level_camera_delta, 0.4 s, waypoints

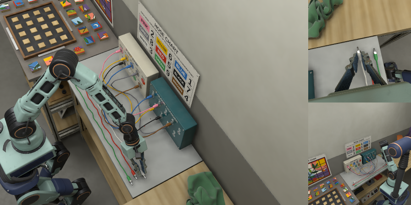R 33 1492 627, 24 91 -34, -83 0 -56, 14. Base. Camera 1543, 5 83 56, 100 -6 0

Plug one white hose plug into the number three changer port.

R485387541499444500486 B500500500
